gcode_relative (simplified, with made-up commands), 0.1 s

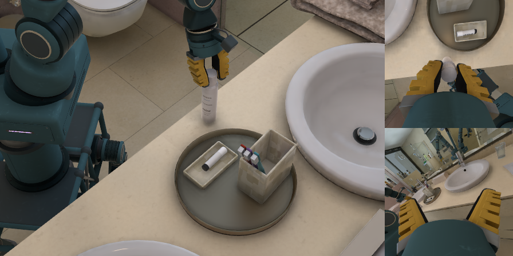R 411 -54 255, 35 93 -7, 84 -35 -41, 87. L 81 532 157, 27 20 -94, 59 -80 0, 22. Camera 883 582 998, -61 -7 -79, -11 99 -1

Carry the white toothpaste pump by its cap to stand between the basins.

T2 G91 G1 X-0.3 Y0.2 Z-4.1 A0.0 B0.0 C0.0 S7.2
